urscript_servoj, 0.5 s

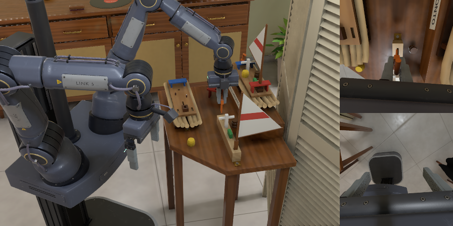R joints -14 10 6 92 -20 85 23, 408 -181 303, 0 0 -100, 0 -100 0, 110. L joints -2 23 -22 97 -13 56 107, 449 356 132, 0 0 -100, 88 47 0, 11. Torso joints 486. Base. Camera 812 -841 990, -36 72 -59, 91 41 -4
servoj([-0.2362, 0.1812, 0.1123, 1.6071, -0.3497, 1.4851, 0.4015]) # right
rq_move(0) # right
servoj([-0.0273, 0.4032, -0.3789, 1.6873, -0.2238, 0.9734, 1.8653]) # left
rq_move(230) # left
set_torso([0.486])
set_base([0.000, 0.000, 0.0000])

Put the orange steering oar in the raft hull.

servoj([-0.2359, 0.1825, 0.1120, 1.6057, -0.3498, 1.4848, 0.4011]) # right
servoj([0.1018, 0.0757, -0.3116, 1.7655, -0.3235, 1.1815, 0.8613]) # left
rq_move(255) # left
